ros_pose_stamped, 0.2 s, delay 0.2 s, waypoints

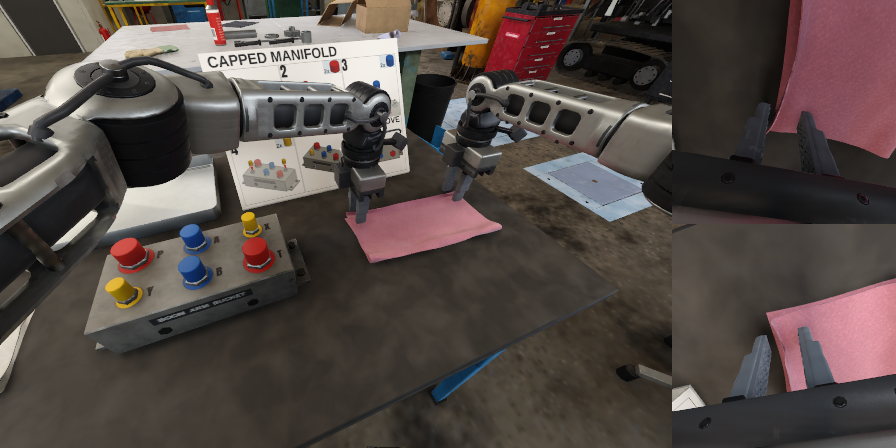R 589 -263 22, 0 0 -100, -95 -31 0, 28. L 519 -44 22, -1 0 -100, -95 -31 1, 28. Base. Head 0 45. Camera 121 0 382, 71 0 -71, 0 -100 0
right_pose: {position: {x: 0.5893, y: -0.2631, z: 0.0217}, orientation: {x: 0.809, y: -0.588, z: -0.001, w: 0.002}}
right_gripper: {position: 0.0280}
left_pose: {position: {x: 0.5195, y: -0.0444, z: 0.0218}, orientation: {x: 0.808, y: -0.589, z: -0.001, w: 0.003}}
left_gripper: {position: 0.0282}
base: {forward: 0.0000, left: 0.0000, turn_left: 0.000}
head: {pan: 0.000, tilt: 0.784}

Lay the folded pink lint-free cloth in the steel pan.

right_pose: {position: {x: 0.6059, y: -0.2572, z: 0.0213}, orientation: {x: 0.814, y: -0.581, z: 0.000, w: 0.000}}
left_pose: {position: {x: 0.5362, y: -0.0382, z: 0.0262}, orientation: {x: 0.808, y: -0.589, z: 0.000, w: 0.003}}
base: {forward: -0.0003, left: 0.0001, turn_left: 0.000}
